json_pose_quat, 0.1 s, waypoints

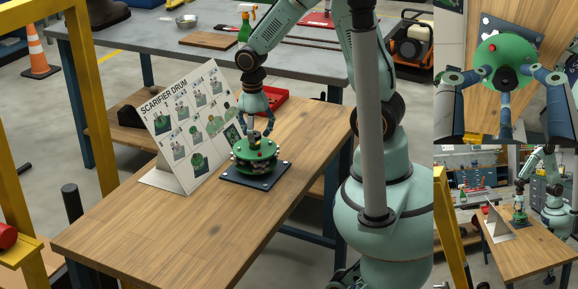R 338 7 136, 0 0 -100, -97 24 0, 51, tips 0 -33 147, 29 17 147, -29 16 147. Base. Camera -363 1314 975, 47 -73 -50, -86 -51 -7
{"arm": {"position": [0.338, 0.007, 0.136], "rotation": [0.001, 0.617, -0.787, -0.001], "gripper": 0.051, "thumb": [0.000, -0.033, 0.147], "index": [0.029, 0.017, 0.147], "middle": [-0.029, 0.016, 0.147]}, "base": [0.000, 0.000, 0.000]}

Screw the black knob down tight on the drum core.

{"arm": {"position": [0.338, 0.006, 0.136], "rotation": [0.001, 0.621, -0.784, -0.001], "gripper": 0.044, "thumb": [0.000, -0.027, 0.147], "index": [0.023, 0.014, 0.147], "middle": [-0.024, 0.013, 0.147]}, "base": [0.001, 0.000, 0.001]}
